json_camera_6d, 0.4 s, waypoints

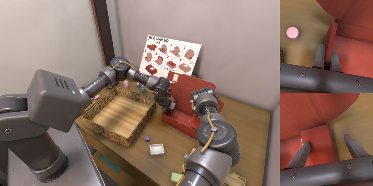R 366 137 857, 37 41 83, 77 37 -52, 80. L 203 107 1008, 38 40 84, 78 36 -52, 9. Base. Camera 751, -5 -78 -62
{"right": {"position": [0.366, 0.137, 0.857], "rotation": [0.521, -0.836, 0.174, 0.767, 0.368, -0.525], "gripper": 0.080}, "left": {"position": [0.203, 0.107, 1.008], "rotation": [0.507, -0.844, 0.173, 0.775, 0.359, -0.520], "gripper": 0.009}, "base": [0.000, 0.000, 0.000]}

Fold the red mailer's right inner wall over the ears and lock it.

{"right": {"position": [0.372, 0.164, 0.878], "rotation": [0.521, -0.835, 0.175, 0.767, 0.368, -0.526], "gripper": 0.080}, "left": {"position": [0.203, 0.117, 1.018], "rotation": [0.509, -0.845, 0.165, 0.773, 0.364, -0.520], "gripper": 0.007}, "base": [0.000, 0.000, 0.000]}
